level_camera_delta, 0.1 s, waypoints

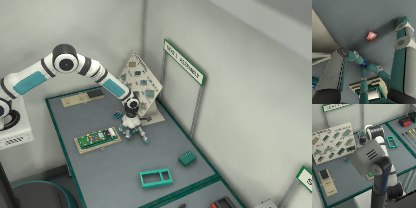R -57 1177 1135, 0 100 1, -78 1 -62, 16, tips 0 -16 132, 105 -34 136, 9 13 133, -10 13 132, -106 -34 135. Base. Camera 1182, 5 64 77, 100 -7 0

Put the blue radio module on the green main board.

R499482499499499501486t500502499i496501503m500497499r501499499l506503504 B500500500
